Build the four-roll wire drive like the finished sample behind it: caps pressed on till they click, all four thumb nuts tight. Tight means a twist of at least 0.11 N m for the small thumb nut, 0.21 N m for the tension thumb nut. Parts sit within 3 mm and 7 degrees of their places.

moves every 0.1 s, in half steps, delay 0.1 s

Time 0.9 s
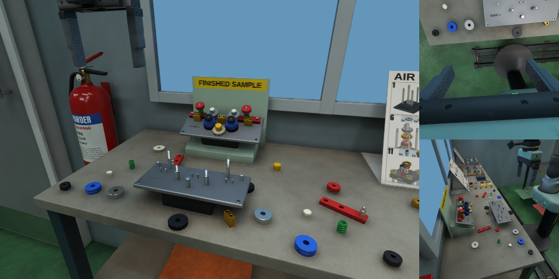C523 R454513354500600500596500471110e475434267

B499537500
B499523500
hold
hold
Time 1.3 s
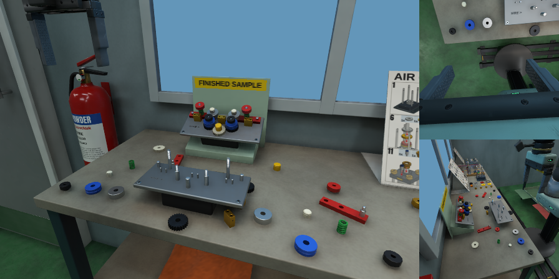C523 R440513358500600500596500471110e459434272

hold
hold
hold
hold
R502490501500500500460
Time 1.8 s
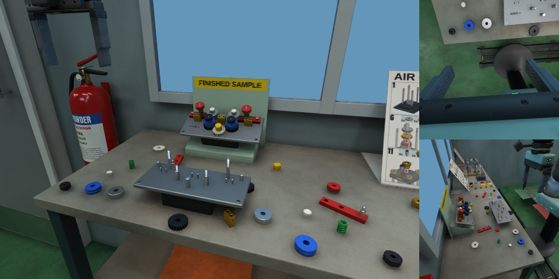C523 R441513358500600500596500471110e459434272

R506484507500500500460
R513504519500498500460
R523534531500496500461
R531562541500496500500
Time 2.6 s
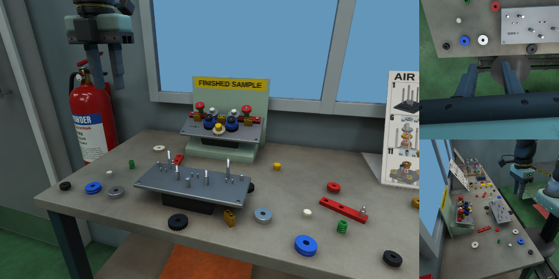C523 R449528371500600499597500475036e459439287

R538584552502494499500
R541584554500494500500
R541586554500494500500
R539586554502494499500
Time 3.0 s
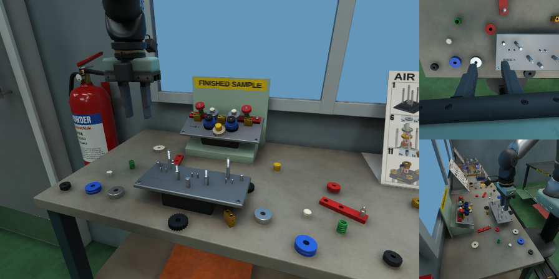C523 R458547383500600499598500480036e461447302

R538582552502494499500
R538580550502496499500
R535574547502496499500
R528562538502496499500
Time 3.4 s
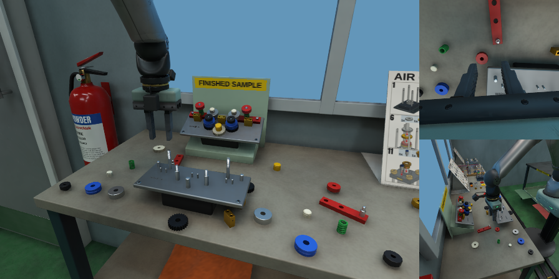C523 R467566394500600499599500484036e465460317

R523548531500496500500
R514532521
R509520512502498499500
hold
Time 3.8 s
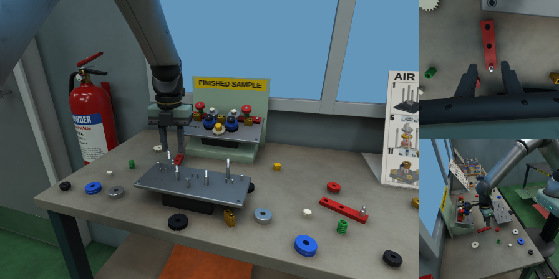C523 R472577401500600499599500487036e467470325

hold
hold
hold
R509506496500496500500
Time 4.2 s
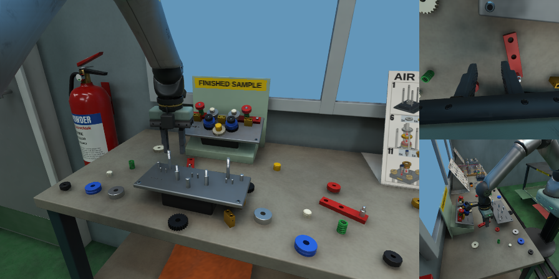C523 R473578402500600500599500487036e468470326

R520514491500490500500
R537524482500484500500
R545532476500480500500
R542536479500482500500
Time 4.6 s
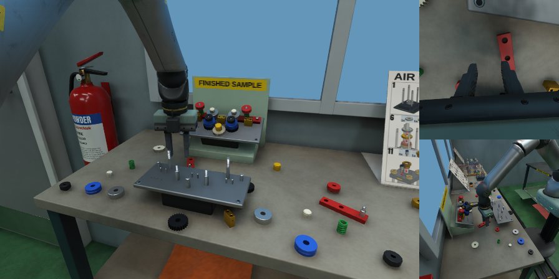C523 R477581400500600500600500495036e471471326

R529534484500488500500
R514526492500494500500
R505518497
hold
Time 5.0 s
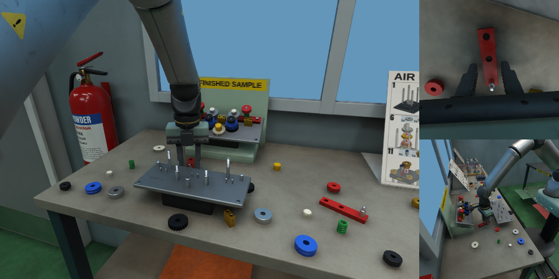C523 R484588396500600500600500505036e476472326

hold
R500500500500500500478
hold
hold
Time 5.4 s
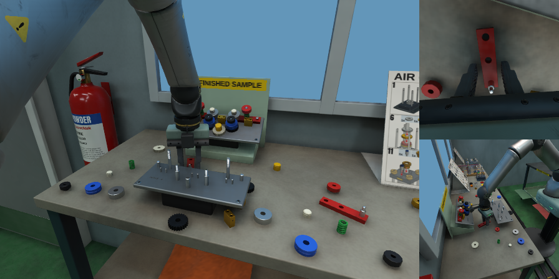C523 R484589396500600500600500505036e476473327

hold
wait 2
R500484500
R500466500500498500500
R497440495500490500500
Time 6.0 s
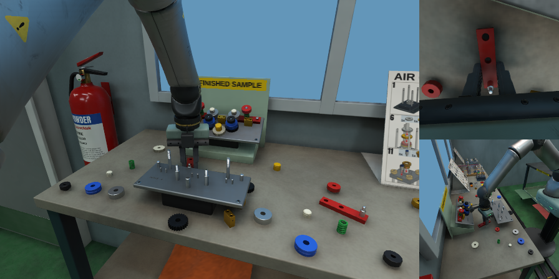C523 R484588396500600500600500505021e476472326

R495424487500478500500
R493426473500456500500
R490442463498438501500
R488454460498430501500
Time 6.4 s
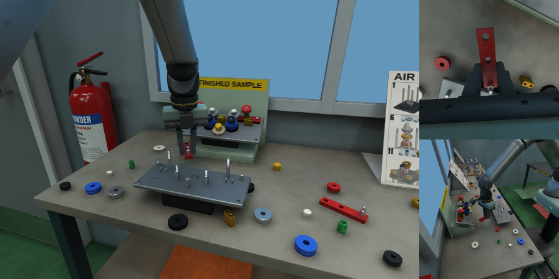C523 R483574393500600501597500524021e476463319

R487460458500426500500
R487462458500426500500
R487464458500430500500
R489472464498438501500
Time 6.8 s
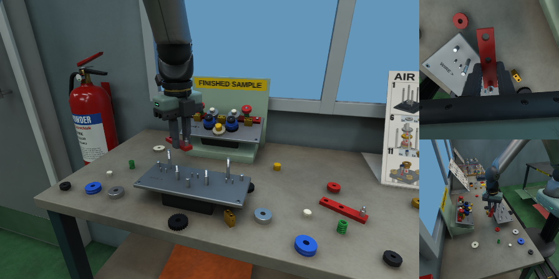C523 R480564384500600500570500572021e479454309

R490480470498448501500
R494490479500462500500
R496498486500476500500
R496504493500488500500
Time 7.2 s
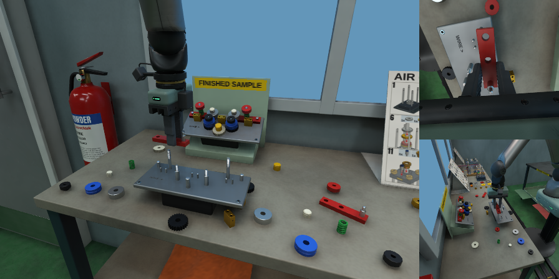C523 R478559377500600500536500593021e481449302

R498506499500494500500
hold
R502502499
hold
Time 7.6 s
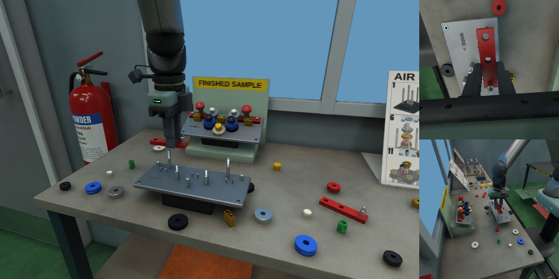C523 R478560376500600500530500595021e482449302

hold
hold
hold
R498510501
R498520501
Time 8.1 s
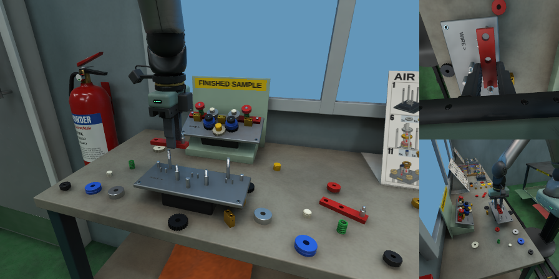C523 R478561376500600500530500595021e482449302

R500526500
R500528500
R500532500
R500536500
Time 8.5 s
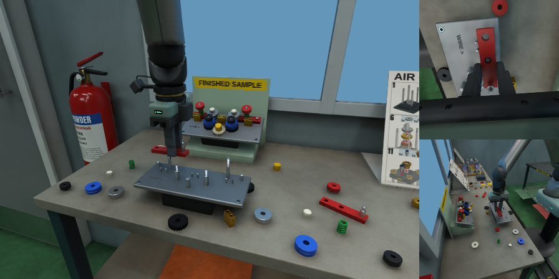C523 R478567376500600500530500595021e482451305

R500536500
R500534500
R500530500
R500522500
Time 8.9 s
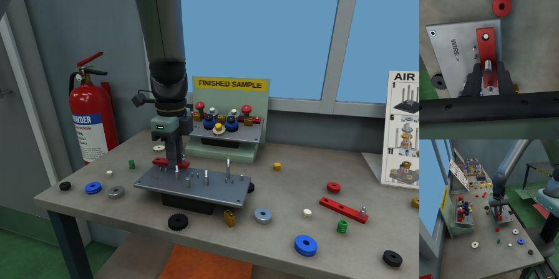C523 R478575376500600500530500595021e483455309

R500512500
hold
hold
R500500500500500500514
R500500500500500500507
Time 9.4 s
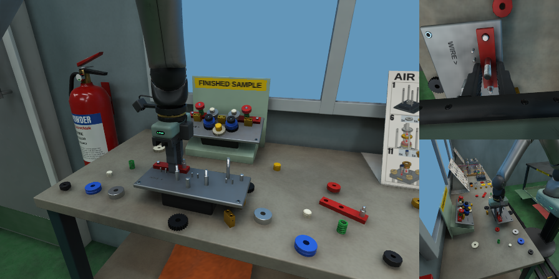C523 R478577376500600500530500595021e483456310

hold
hold
R500492500
R500478500
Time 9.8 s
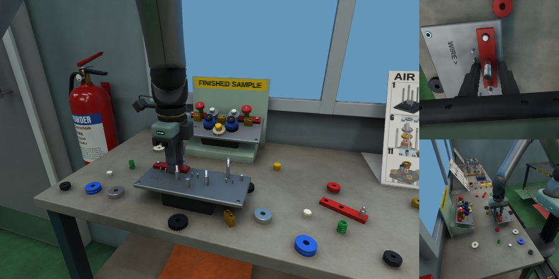C523 R478577376500600500530500595028e483456310

R500454500
R500430500
R504418499500500500508
R512424497500502500500
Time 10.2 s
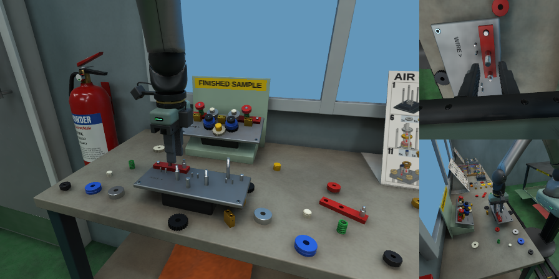C523 R478567376500600500530500595028e482452305

R531448492500504500500
R558480483500508500500
R579506478500512500500
R592520474500514500500
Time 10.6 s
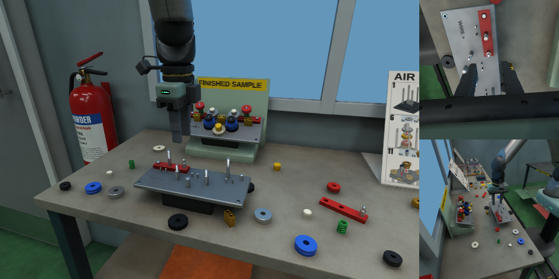C523 R485556374500600501533499594036e484447298

R598526473498514501500
R600526472500514500500
R600526472500516500500
R598526473500514500500
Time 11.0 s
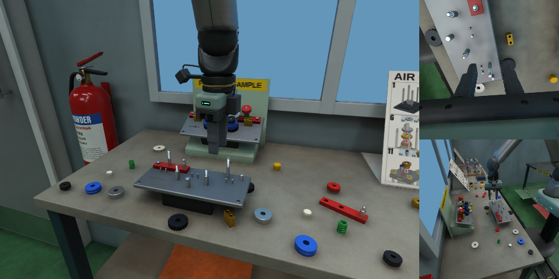C523 R506561368500600500543500590036e492448296

R599526474500514500500
R600526470500516500500
R600526470499514498500
R598526473499514498500
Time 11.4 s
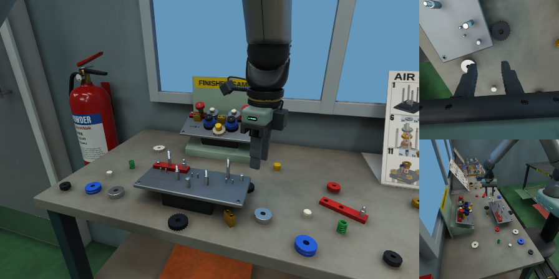C523 R528567362499600500554500584036e502452296

R599526474500514500500
R598526473500514500500
R596526471500514500500
R591524475500514500500
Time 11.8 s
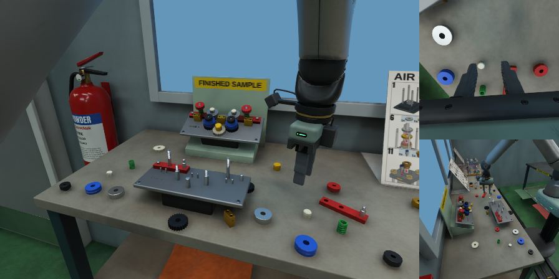C523 R551572356500600500562500578036e512458295

R581522477502512499500
R565518481501510498500
R546512486499508498500
R529508492
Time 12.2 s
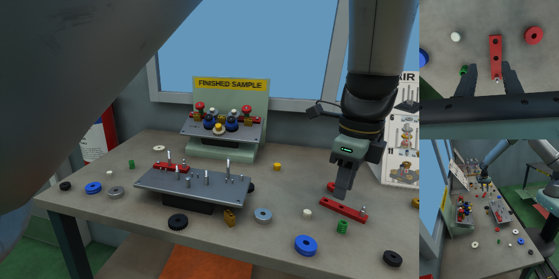C523 R569577351500600500569500572036e521465295

R517502495500502500500
hold
hold
hold
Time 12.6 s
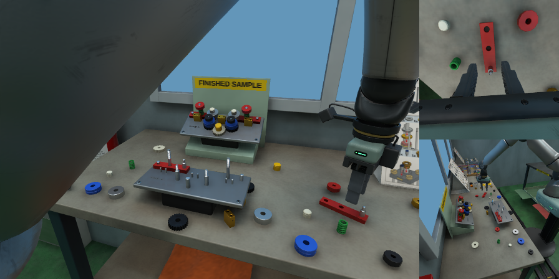C523 R573578349500600500571500570036e524467294

hold
R499514502
R499530502
R499542502
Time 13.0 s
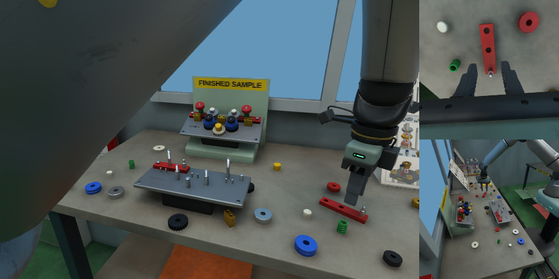C523 R573580350500600500571500571036e524468295

R501546502
R501538502
R500522500
R499508498
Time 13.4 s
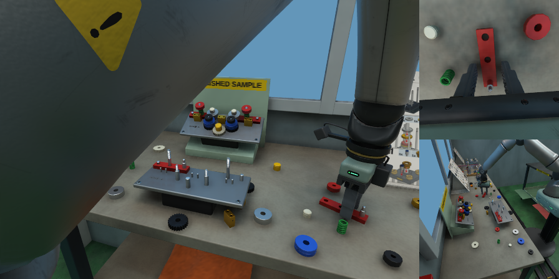C523 R573589350500600500571500571036e526473297

hold
hold
R500500500500500500478
hold
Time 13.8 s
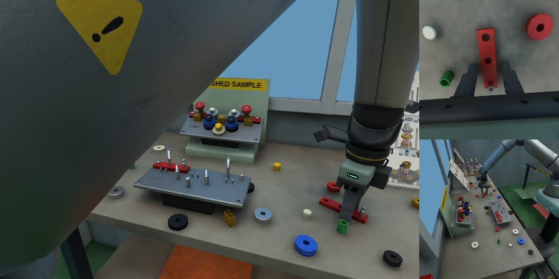C523 R573590350500600500571500571036e527473298

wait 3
R500500500500500500492
hold
hold
R500486500
R498468501500502500500
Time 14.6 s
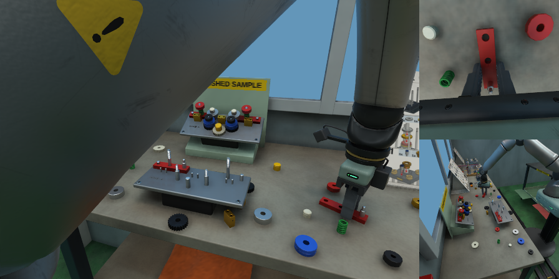C523 R572589350500600500571500571021e527473298

R486450504502516499500
R471440508500532500500
R454448512500552500500
R442464517500566500500
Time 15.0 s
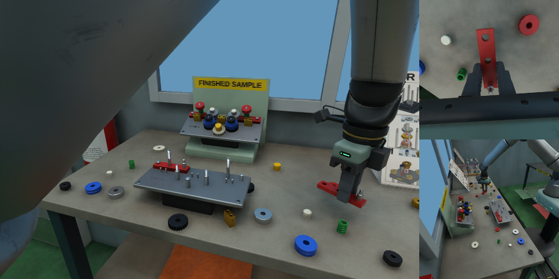C523 R568578351500600500582499557021e521466296

R438476516498570501500
R436478517499572502500
R436480517501574502500
R436480517500572500500e439476518
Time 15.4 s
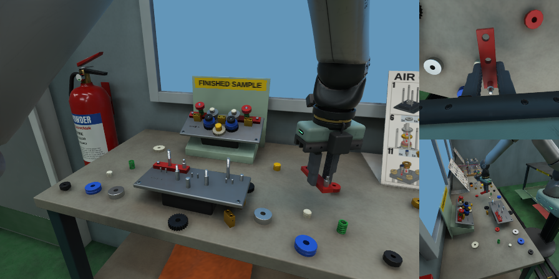C523 R554572355500600500600500505021e509459300

R436480517500572500500
R436480517500572500500
R438480516500574500500
R437480518500574500500
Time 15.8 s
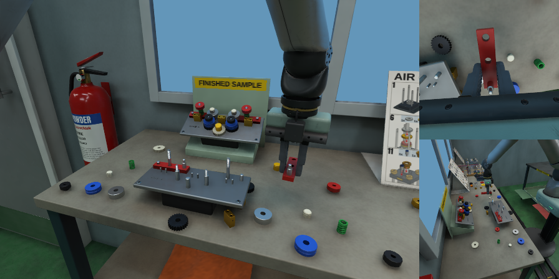C523 R540568358501600500587500451021e496454303

R436480517501572502500
R436480517501572502500
R436480515499572502500
R436480517500572500500
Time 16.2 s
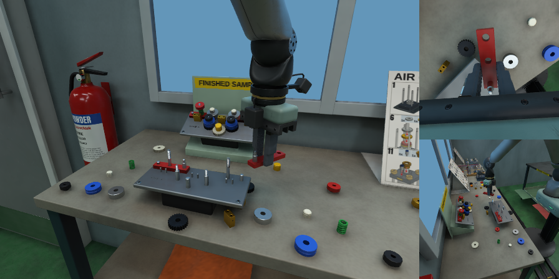C523 R525564362500600500547500412021e484451304

R438480516500572500500
R438482516500568500500
R446488514500560500500
R455492512500550500500
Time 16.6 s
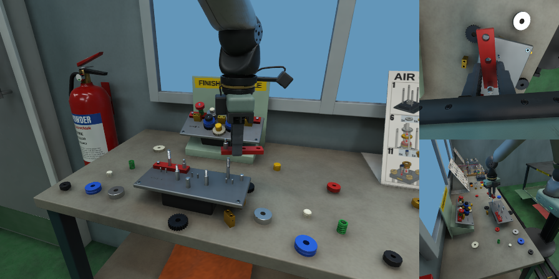C523 R512560365500600500496500400021e472449304

R469500508501536502500
R481506505500524500500
R490508503500512500500
R496506501500504500500
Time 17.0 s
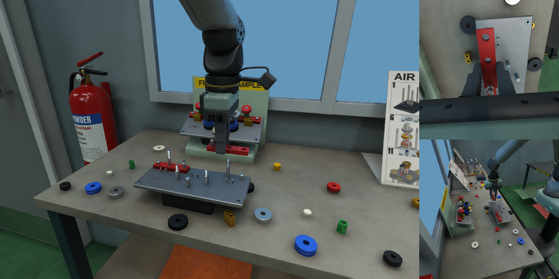C523 R505560367500600500471500404021e467449304

R500504500500502500500
hold
hold
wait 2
R500510500
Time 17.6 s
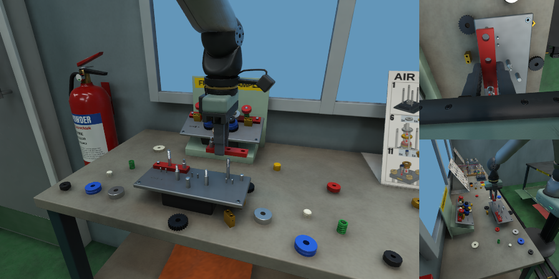C523 R505561367500600500470500405021e466449305

R500520500
R501526502
R501528502
R500532500
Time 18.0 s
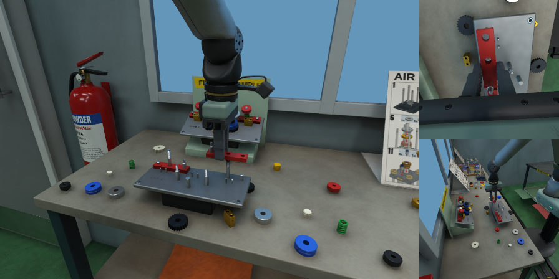C523 R505564367500600500470500405021e467450307

R500534500
R500536500
R500534500
R499530498
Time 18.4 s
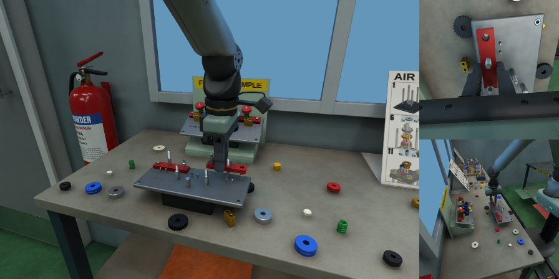C523 R505572367500600500470500405021e468454310

R500522500
R500512500
hold
hold
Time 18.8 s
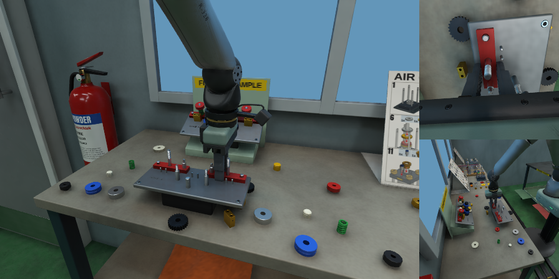C523 R505577367500600500470500405021e468456313

R500500500500500500515
R500500500500500500507
hold
hold
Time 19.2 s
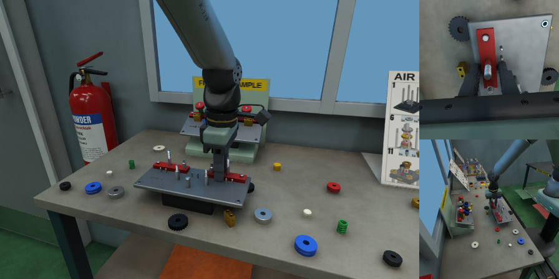C523 R505577367500600500470500405028e469456313

R500494500
R500482500
R500464500
R500444500
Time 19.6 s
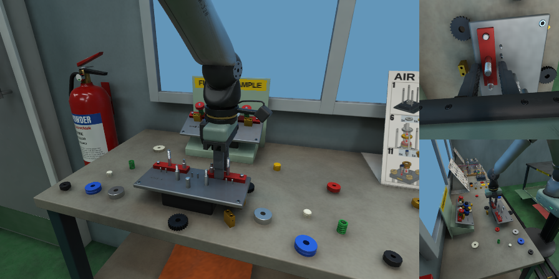C523 R505574367500600500470500405028e468455312

R501436502
R501440502
R501464512498498501503
R501498527
